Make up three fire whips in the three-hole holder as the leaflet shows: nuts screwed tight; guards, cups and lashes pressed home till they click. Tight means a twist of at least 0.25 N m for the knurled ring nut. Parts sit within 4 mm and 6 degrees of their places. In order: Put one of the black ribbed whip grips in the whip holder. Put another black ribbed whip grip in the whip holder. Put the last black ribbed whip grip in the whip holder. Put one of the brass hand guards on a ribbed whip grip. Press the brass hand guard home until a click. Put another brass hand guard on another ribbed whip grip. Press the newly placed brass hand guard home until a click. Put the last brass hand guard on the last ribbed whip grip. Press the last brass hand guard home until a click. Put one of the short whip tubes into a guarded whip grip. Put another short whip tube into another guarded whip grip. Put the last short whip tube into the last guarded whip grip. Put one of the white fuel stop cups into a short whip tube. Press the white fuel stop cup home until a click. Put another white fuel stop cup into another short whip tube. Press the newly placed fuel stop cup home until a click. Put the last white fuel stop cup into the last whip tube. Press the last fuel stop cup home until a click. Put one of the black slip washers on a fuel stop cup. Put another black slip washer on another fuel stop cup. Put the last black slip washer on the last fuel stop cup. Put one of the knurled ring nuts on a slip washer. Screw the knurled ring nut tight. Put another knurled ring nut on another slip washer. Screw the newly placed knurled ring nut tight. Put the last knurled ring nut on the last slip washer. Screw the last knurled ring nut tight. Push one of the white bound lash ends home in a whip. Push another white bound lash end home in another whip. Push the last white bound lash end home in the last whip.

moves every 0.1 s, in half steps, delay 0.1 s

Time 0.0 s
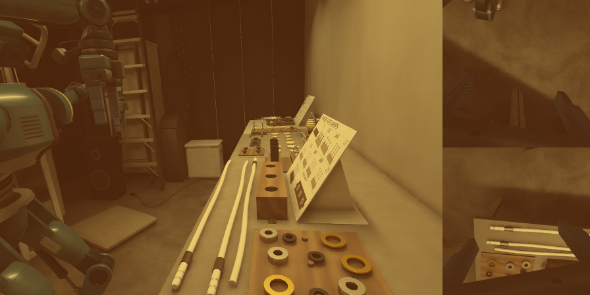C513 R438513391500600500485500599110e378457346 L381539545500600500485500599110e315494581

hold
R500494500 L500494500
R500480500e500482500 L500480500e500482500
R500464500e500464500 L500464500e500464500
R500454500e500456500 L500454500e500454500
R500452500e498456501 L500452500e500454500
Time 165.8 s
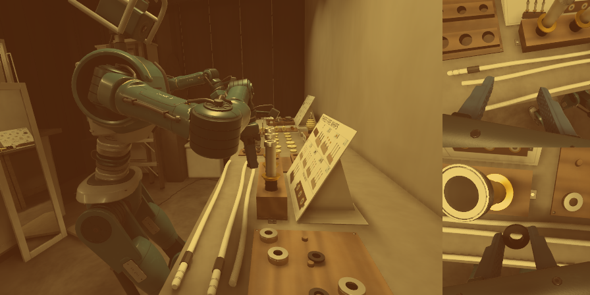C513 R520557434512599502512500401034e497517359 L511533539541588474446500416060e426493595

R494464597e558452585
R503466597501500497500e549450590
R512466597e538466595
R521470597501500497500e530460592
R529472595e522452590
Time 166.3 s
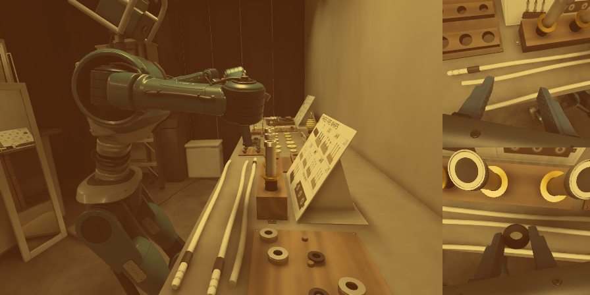C513 R522546464515599502512500401034e512505389 L511534539541588474446500416060e426493595

R536470594501498497500
R541470591503498496500
R544470588503500496500
R549470585
R545474572501500497500
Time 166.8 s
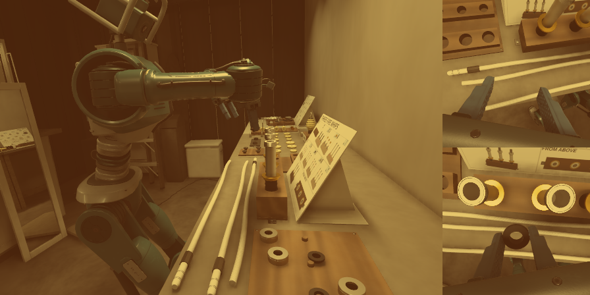C513 R531538487516599502512500401034e514497410 L511533539541588474446500416060e426492595

R533482553
R521488530
R510496511501500497500
hold
R502500499
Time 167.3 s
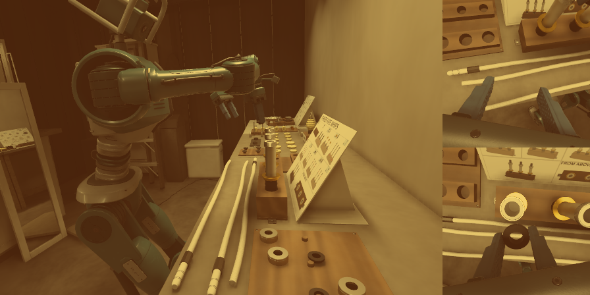C513 R538535497518598502512500401034e512493423 L511533539541588474446500416060e426492595

hold
hold
hold
R512502501
R526506503
R534510505
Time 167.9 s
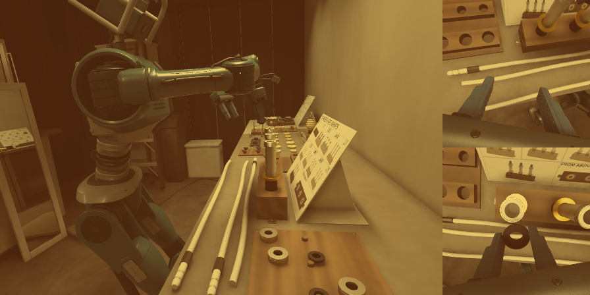C513 R540535497518598502512500401034e511493424 L511533539541588474446500416060e426492595

R534512505
R522516505
R512518501
R504514500
R500510500
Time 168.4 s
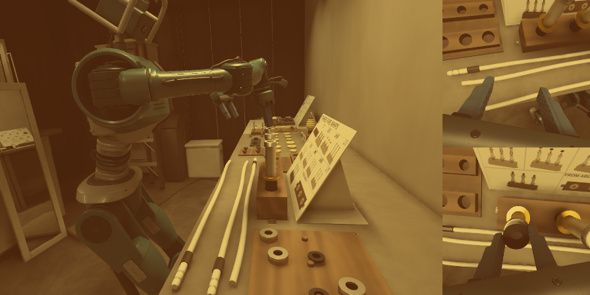C513 R546539498518598502512500401034e511494427 L511533539541588474446500416060e426493595

hold
R497502499501500502500
R497504499498500510500
R500506500498500519500
R503506501498500523500
